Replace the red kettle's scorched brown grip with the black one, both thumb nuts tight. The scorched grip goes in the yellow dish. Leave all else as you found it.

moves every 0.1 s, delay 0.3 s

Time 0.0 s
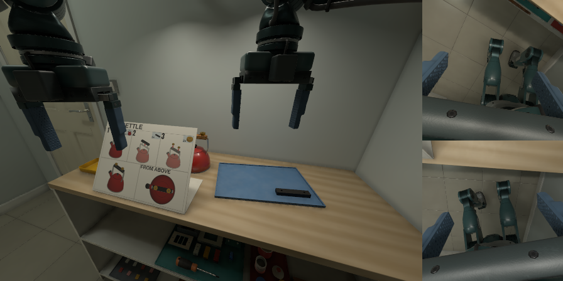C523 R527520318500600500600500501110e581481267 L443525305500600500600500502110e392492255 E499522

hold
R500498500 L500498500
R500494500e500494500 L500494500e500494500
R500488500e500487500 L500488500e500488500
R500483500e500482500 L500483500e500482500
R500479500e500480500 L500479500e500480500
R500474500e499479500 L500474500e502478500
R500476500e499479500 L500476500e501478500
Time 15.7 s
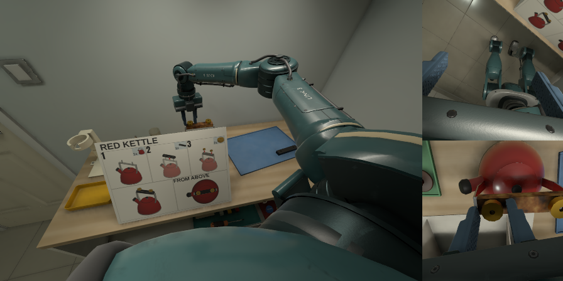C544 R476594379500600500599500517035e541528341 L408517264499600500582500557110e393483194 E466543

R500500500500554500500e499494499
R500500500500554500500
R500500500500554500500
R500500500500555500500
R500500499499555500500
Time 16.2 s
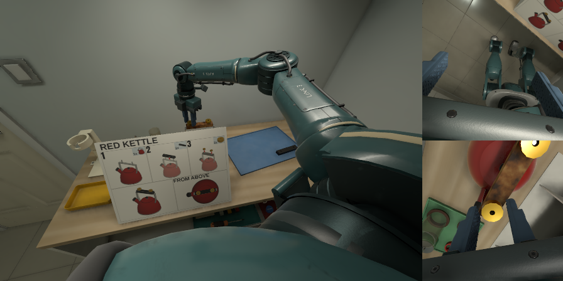C544 R476593379501600500564500424035e540526341 L408516264500600500582500557110e393483194 E466543

R499500500499554501500
R500500500500554500500
R500500500500555500500e499493499
R500500500500554500500
R500500500500553500500
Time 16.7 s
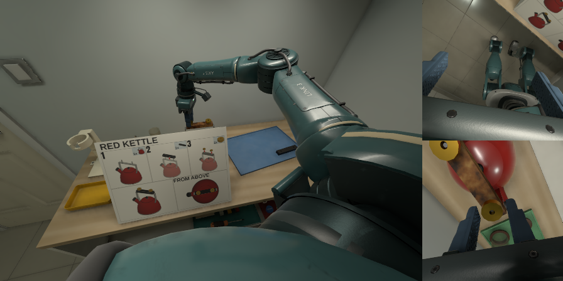C544 R476593379500600500465500406035e540525341 L408516264499600500582500557110e393483194 E466543

R500500500499554500500
R500500500499555500500
R500500500500555500500
R500500500500554500500e497493499
R500500500499554500500
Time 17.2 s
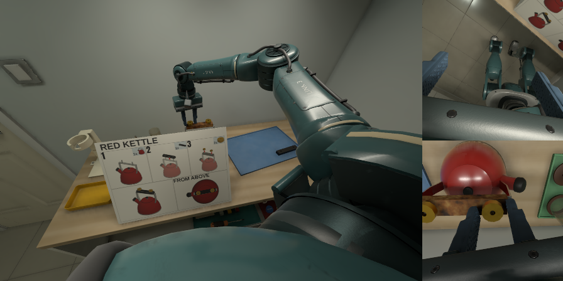C544 R476594379500600499402499482035e539523340 L408517264499600500582500557110e393483194 E466543

R500500500499555500500
R500500500500554500500
R500500500500554499500
R500500499499554500500
R500500499499554500500e496492498
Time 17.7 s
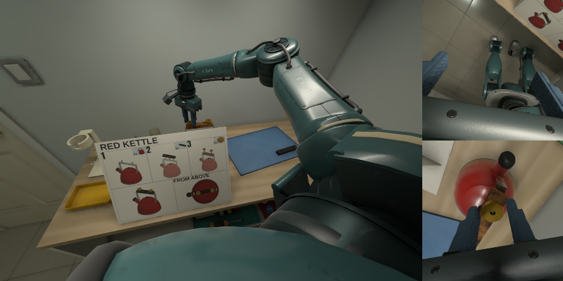C544 R476594379499600500435499576035e538520340 L408517264499600500582500557110e393483194 E466543

R500500500500550500486
R499499500500529500500
R500500500499502500500
R500500500500475500500
R500500500501455500500
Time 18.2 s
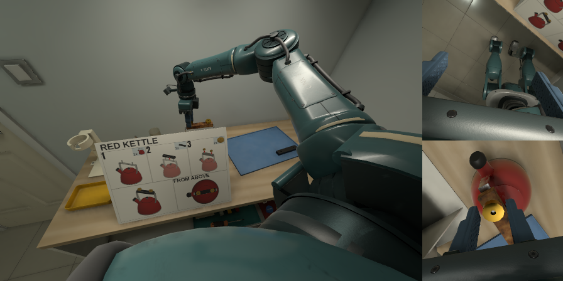C544 R476594379500600501517500599027e537517339 L408517264499600500582500557110e393483194 E466543

R500500501500447500493
R501500501500446500504
R501500501501446500500
R500500500501446500500
R500500500501446500500
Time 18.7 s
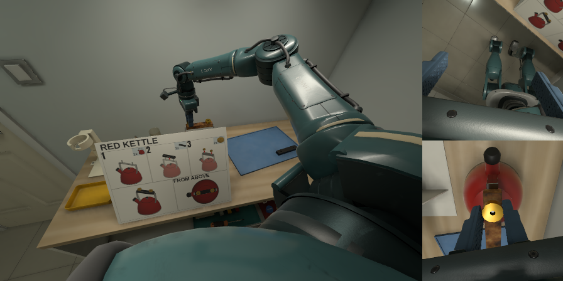C544 R476594379500600500442500582026e538520340 L408517264499600500582500557110e393483194 E466543

R500500500500446500500e500502500
R500500500500446500500
R500500500500445501500
R500500500500446501500
R500500500501445501500
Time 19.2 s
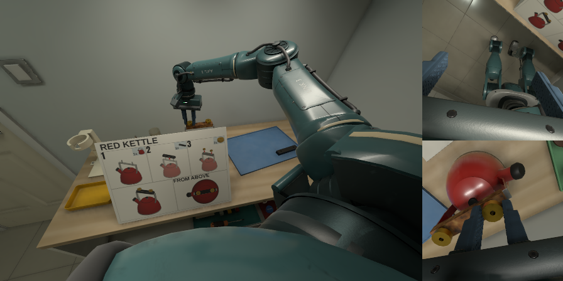C544 R476593379500600500400500491026e538522340 L408517264500600500582500557110e393483194 E466543

R500500500501446501500
R500500500500445500500
R500499500500445500500e500501500
R500499500500445500500
R500499500501445500500
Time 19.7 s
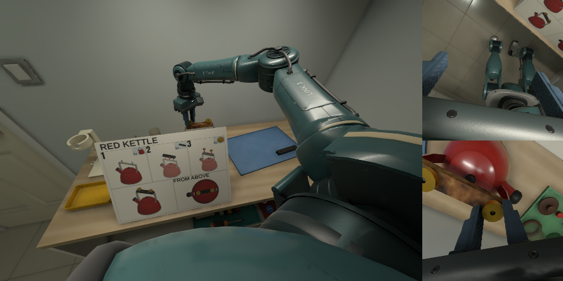C544 R476593379500600500457500410026e540525341 L408517264499600500582500557110e393483194 E466543

R500499500501445500500
R500499500500445500500
R500500500500446500500
R500499500501446500500e502501500
R500499500501445500500
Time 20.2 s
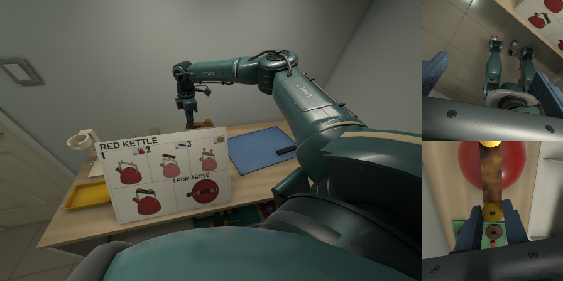C544 R476593379500600500557500418026e540527341 L408516264499600500582500557110e393483194 E466543

R500499500500445500500
R500499500500446500500
R500499500500445500500e500500500
R501499500500449500500
R501500500500469500500
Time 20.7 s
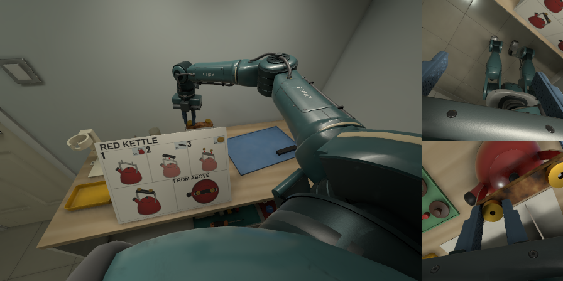C544 R476593379500600500600500508026e540528341 L408517264499600500582500557110e393483194 E466543

hold
hold
R500500500500500500500
R500500500500500500510
R501500500500502500509
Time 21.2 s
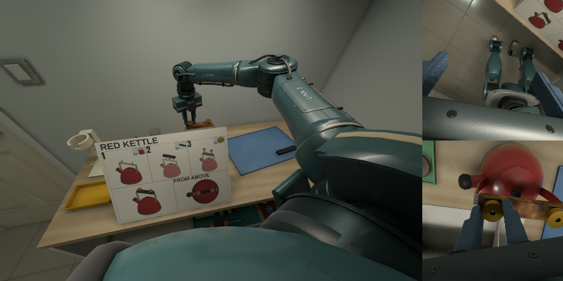C544 R476593379500600500585500553026e541529341 L408517264499600500582500557110e393483194 E466543

R501500500500509500500
R500499500500527500500
R499500500500545500500
R499500500500553500500
R500500500500554500500e500495499
R500500500500555500500
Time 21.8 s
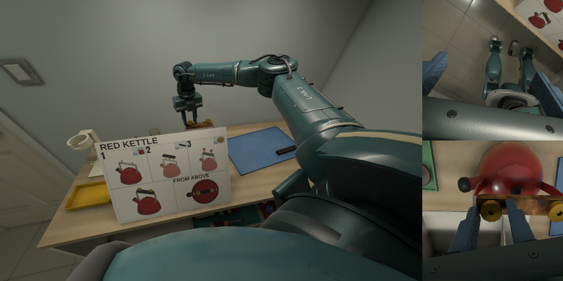C544 R476593379500600500596500527035e540529341 L408517264499600500582500557110e393483194 E466543

R500500500500555501500
R500501500500555501500
R500500500499554500500
R500500500499554500500e498495499
R500500500500555500500
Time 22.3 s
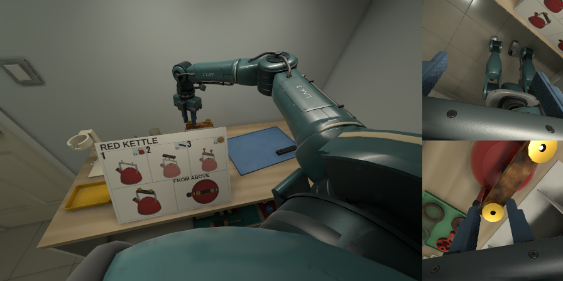C544 R476593379500600500572500430035e540527341 L408517264499600500582500557110e393483194 E466543

R500500500500554500500
R500500500500555500500
R500500500500554500500
R499500499499554500500e498495499
R500500499499555500500
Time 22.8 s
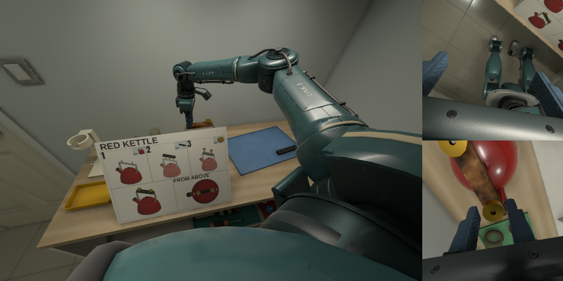C544 R476593379500600500476500403035e540525341 L408517264500600500582500557110e393483194 E466543

R500500500500554500500
R500500500500554500500
R500500500500554500500
R500500500499554500500e497494499
R500500500499555500500
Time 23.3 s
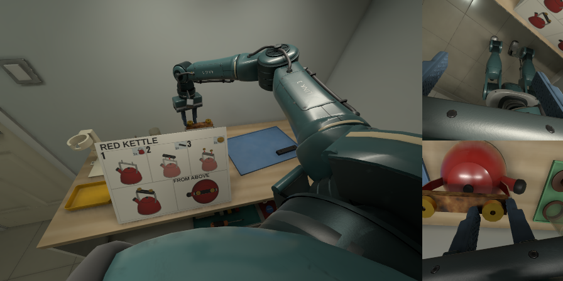C544 R476593379500600500404500472035e539523340 L408517264499600500582500557110e393483194 E466543

R500500500500554500500
R500500500500554500500
R500500500499555500500
R500500500499555500500
R500500500500555500500e495492498
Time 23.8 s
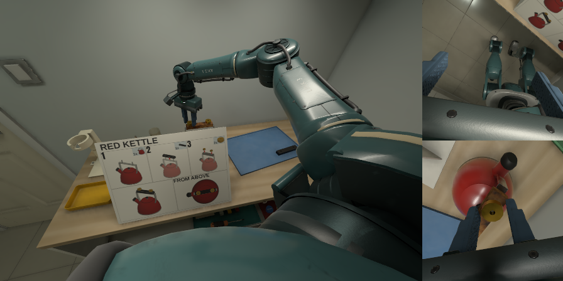C544 R476594379500600500427500569035e538520340 L408517264499600500582500557110e393483194 E466543

R499500500500549500486
R500499500499528500500
R500500500499502500500
R501500500500475500500
R501499500501455500500
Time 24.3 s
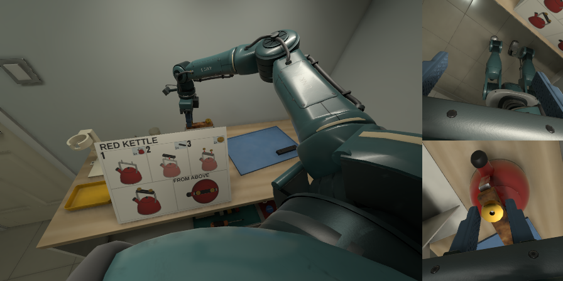C544 R476593379500600500515500599026e537517339 L408516264500600500582500557110e393483194 E466543

R500499500501447500494
R500499500501446500500
R500499501501445500500
R500499501501446500500
R501499500501446500500e501501501
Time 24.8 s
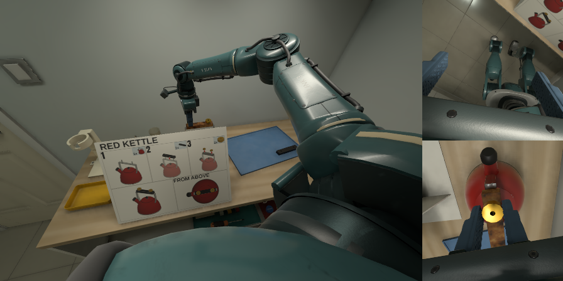C544 R476593379500600500451500587026e538520340 L408516264499600500582500557110e393483194 E466543

R501499500500446500500
R500499500500446500500
R500499501501446500500
R500499501501446501500
R500499500500446500500
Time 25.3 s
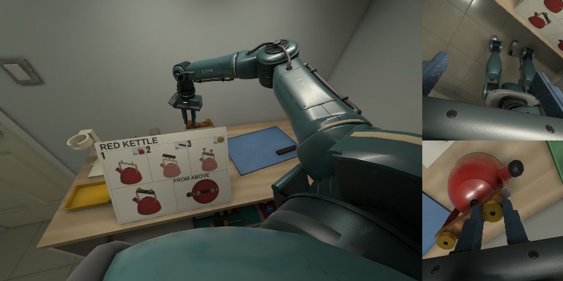C544 R476593379500600500400500502025e539522340 L408517264499600500582500557110e393483194 E466543

R500499500500446500500
R500499500500446500500e501502500
R500499500500445500500
R500499500500445500500
R500499500500445501500
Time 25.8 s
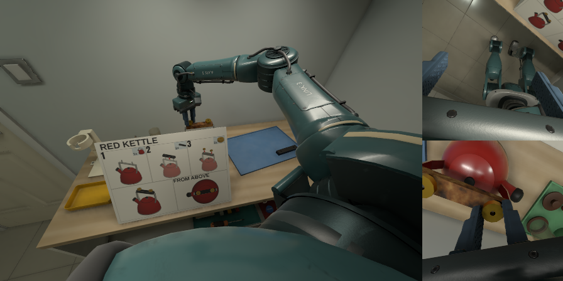C544 R476593379500600500448500415025e539525341 L408517264499600500582500557110e393483194 E466543

R500499499500445501500
R500499499501445500500e501499500
R500499500501446500500
R500499500501446500500
R500499500500446500500
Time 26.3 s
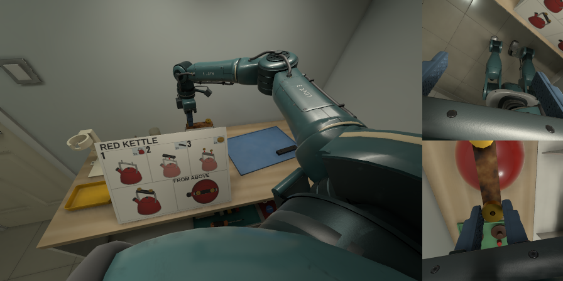C544 R476593379500600500548500412025e540527341 L408517264499600500582500557110e393483194 E466543

R500499500500445500500
R500499500501445500500
R501499500501446500500
R501499500500450500500e500498500
R500499500500469500500
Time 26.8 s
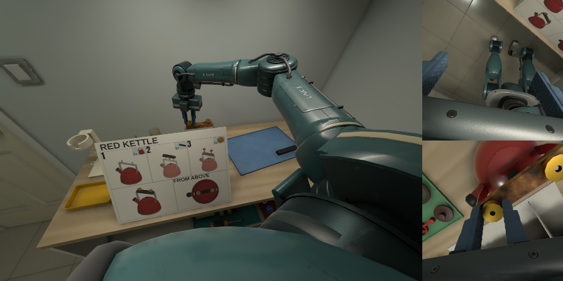C544 R476593379500600500600500497025e541529341 L408517264499600500582500557110e393483194 E466543

R500499500500489500500
hold
hold
hold
hold
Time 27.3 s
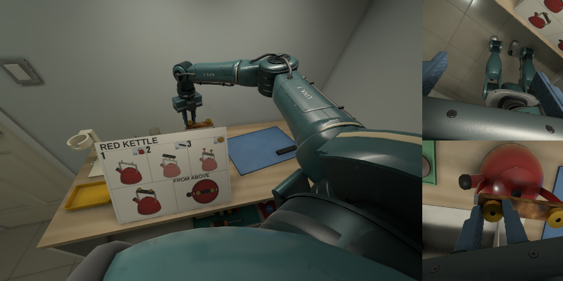C544 R476593379500600500584500554025e541528341 L408517264499600500582500557110e393483194 E466543

hold
R501498500
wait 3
R500499500500503500510
R500499500500509500500
R500499500500527500500
R500500499500545499500
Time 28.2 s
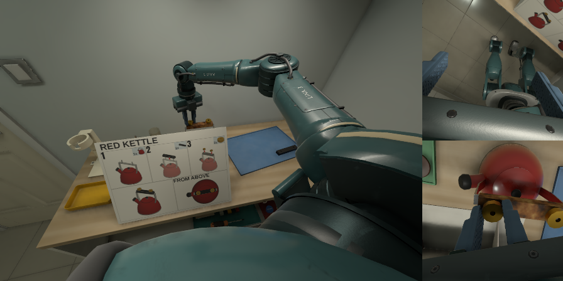C544 R476593379500600500585500553025e541528341 L408517264499600500582500557110e393483194 E466543

R500501499499553500500
R500501500499554500500
R501501500500554500500
R500500500500554500500
R500500500500554500500e499494499
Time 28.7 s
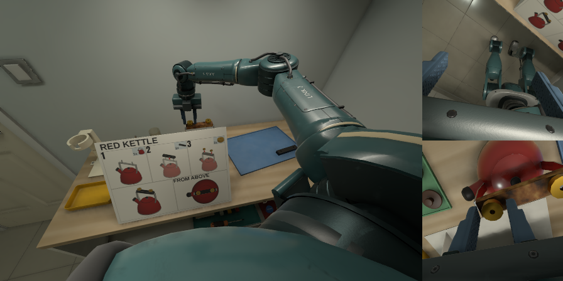C544 R476593379500600500599500485035e541528341 L408517264499600500582500557110e393483194 E466543

R500500500499554500500
R500500500499554500500
R500500500500555500500
R500500500500554500500
R500500500500554500500
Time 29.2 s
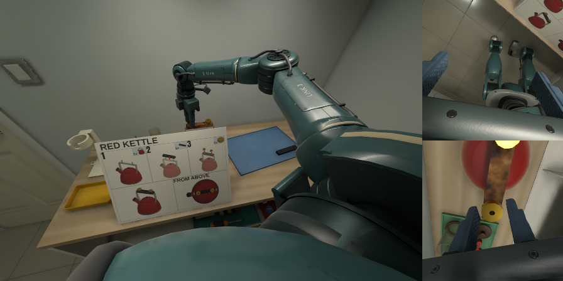C544 R476593379500600500537500407035e540526341 L408517264499600500582500557110e393483194 E466543

R500500500500555500500e498494499
R500500500500555500500
R500499500499554500500
R500500500499554500500
R500500500500555500500
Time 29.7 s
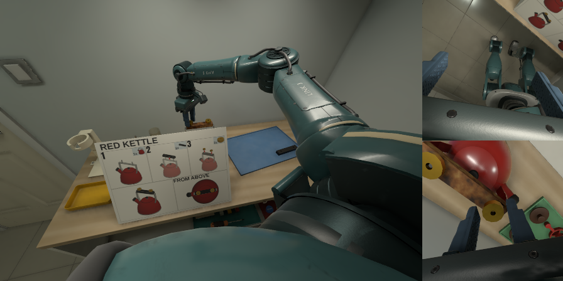C544 R476593379500600500438500421035e540523340 L408516264500600500582500557110e393483194 E466543

R499500500500554500500
R499500500500554500500e499493498
R500500500500554500500
R500500500499554500500
R500500500499554500500
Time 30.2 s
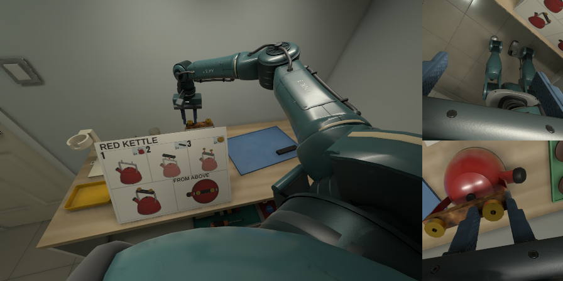C544 R476593379500600500401500514035e539521340 L408516264499600500582500557110e393483194 E466543

R500500500500554500500
R500500499500554500500
R500500499499554500500e496492498
R500500500499551500485
R500500500500528500500
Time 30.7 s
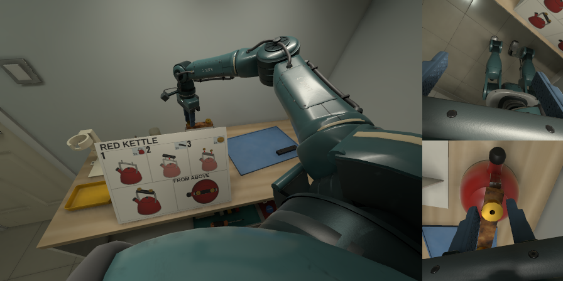C544 R476593379500600500461499592035e538519340 L408517264499600500582500557110e393483194 E466543

R500500500500501500500
R500500500500475500500
R500499500500455500500
R500499500500447500494
R500499500500445500500
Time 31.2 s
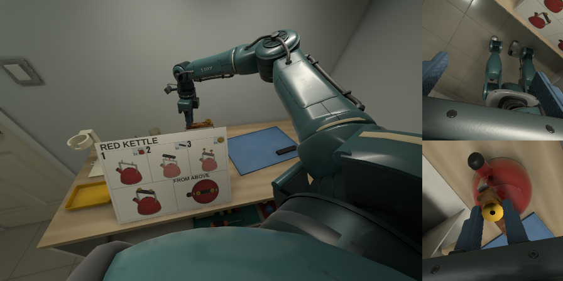C544 R476593379500600500508500600026e537518339 L408517264499600500582500557110e393483194 E466543

R500499500501446500500
R500499500501446500500
R501499500500445500500
R501499500500445500500e502502500
R501499500501446500500
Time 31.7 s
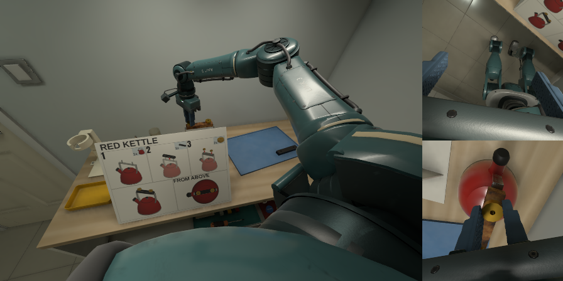C544 R476593379500600500420500560025e539521340 L408517264499600500582500557110e393483194 E466543

R500499500501446500500
R500499500500445500500
R500499501500445500500
R500499501500446501500
R501499500500446500500e502502500
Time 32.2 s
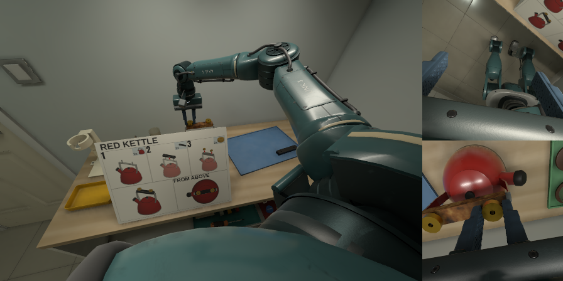C544 R476593379500600500408500461025e539524340 L408517264500600500582500557110e393483194 E466543

R501499500501446500500
R500499500501445500500
R500499500500445500500
R500499500500446500500e500501500
R501499500500446500500
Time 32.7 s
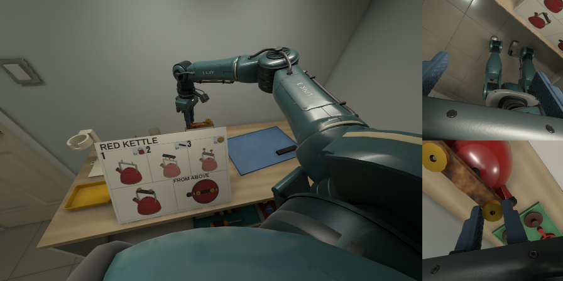C544 R476593379500600500488500401025e540526341 L408517264499600500582500557110e393483194 E466543

R501499500500446500500
R500499500501446500500
R500499500501445500500
R500499500500445500500
R500499500500446500500e500500500
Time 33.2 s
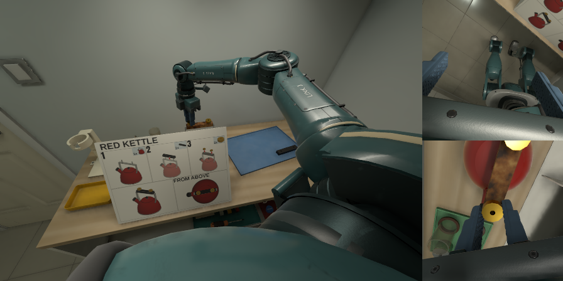C544 R476593379500600500579500439025e541527341 L408516264500600500582500557110e393483194 E466543

R500499500501446500500
R500499500501449500500
R500499500500468500500
R500499500500489500500
hold
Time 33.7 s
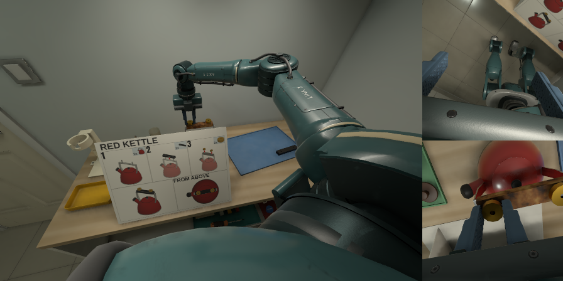C544 R476593379500600501593500537025e541529341 L408517264499600500582500557110e393483194 E466543

hold
R500499500500503500510
R500499500500509500500
R500499500500527500500
R500501500500545500500
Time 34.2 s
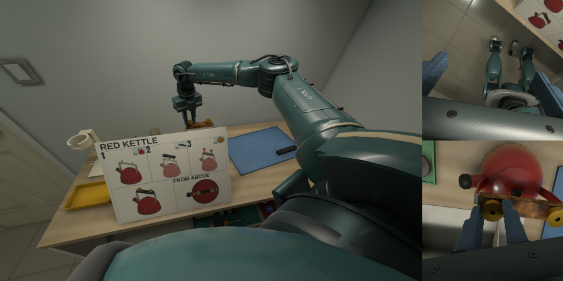C544 R476593379500600500585500553025e541529341 L408517264499600500582500557110e393483194 E466543

R500501500499552500500e499495499
R500501500499554500500
R500500500500554500500
R500500500500554500500
R501500500500554500500
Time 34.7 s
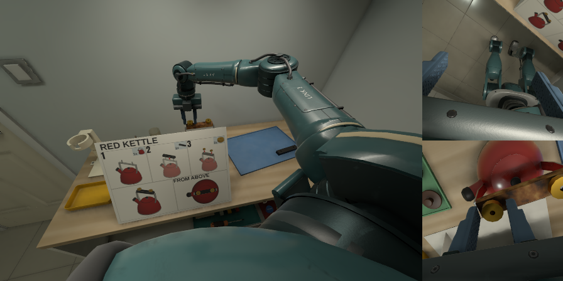C544 R476593379500600500599500486035e540527341 L408517264499600500582500557110e393483194 E466543

R500500500500554500500
R500500500500554501500e499495500
R500500500500554501500
R500500499499555500500
R500500499499554500500
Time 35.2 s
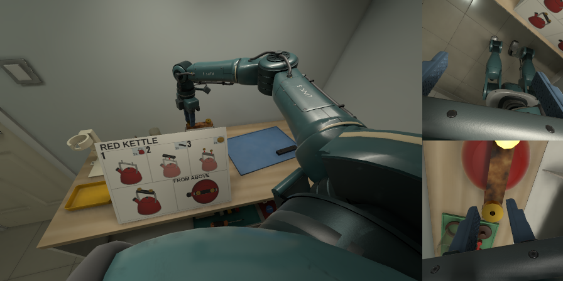C544 R476593379501600500537500407035e540526341 L408517264499600500582500557110e393483194 E466543

R500500500500554500500
R500500500500555500500
R500500500500554500500e498494499
R500500500499554500500
R500500500499554500500
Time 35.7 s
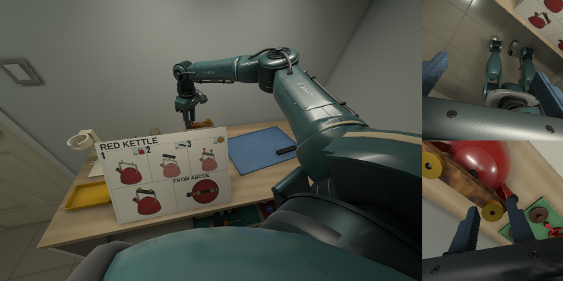C544 R476593379500600500439500421035e540525341 L408517264499600500582500557110e393483194 E466543

R500500500500555500500
R499499500500555500500
R500500500499555500500e496493499
R500500500499554500500
R500500500500554500500
